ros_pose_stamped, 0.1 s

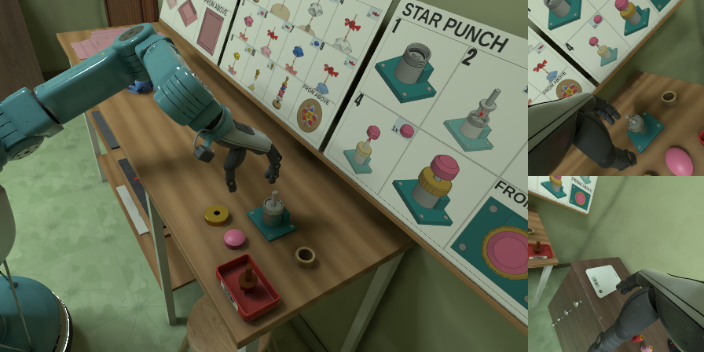R 567 -27 273, 0 0 -100, 100 0 0, 96, tips 15 -12 123, 21 106 124, 4 106 125. L 616 439 114, 4 4 -100, -53 -85 -6, 63, tips 15 -8 125, 24 -86 126, 6 -86 126. Base. Camera 900 -24 581, -37 67 -64, 84 54 8
right_pose: {position: {x: 0.5666, y: -0.0269, z: 0.2730}, orientation: {x: -0.707, y: -0.707, z: 0.000, w: 0.000}}
right_gripper: {position: 0.0960}
right_thumb: {thumb_x: 0.0150, thumb_y: -0.0119, thumb_z: 0.1231}
right_index: {index_x: 0.0212, index_y: 0.1056, index_z: 0.1243}
right_middle: {middle_x: 0.0040, middle_y: 0.1062, middle_z: 0.1253}
left_pose: {position: {x: 0.6161, y: 0.4395, z: 0.1142}, orientation: {x: -0.961, y: 0.275, z: -0.015, w: 0.026}}
left_gripper: {position: 0.0626}
left_thumb: {thumb_x: 0.0151, thumb_y: -0.0083, thumb_z: 0.1246}
left_index: {index_x: 0.0240, index_y: -0.0860, index_z: 0.1258}
left_middle: {middle_x: 0.0065, middle_y: -0.0859, middle_z: 0.1255}
base: {forward: 0.0000, left: 0.0000, turn_left: 0.000}

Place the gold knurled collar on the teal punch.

right_pose: {position: {x: 0.5666, y: -0.0268, z: 0.2730}, orientation: {x: -0.707, y: -0.707, z: 0.000, w: 0.000}}
left_pose: {position: {x: 0.5742, y: 0.4173, z: 0.0997}, orientation: {x: -0.968, y: 0.250, z: -0.002, w: 0.006}}
left_gripper: {position: 0.0656}
left_thumb: {thumb_x: 0.0152, thumb_y: -0.0066, thumb_z: 0.1245}
left_index: {index_x: 0.0239, index_y: -0.0872, index_z: 0.1257}
left_middle: {middle_x: 0.0065, middle_y: -0.0873, middle_z: 0.1255}
base: {forward: -0.0001, left: -0.0001, turn_left: 0.000}
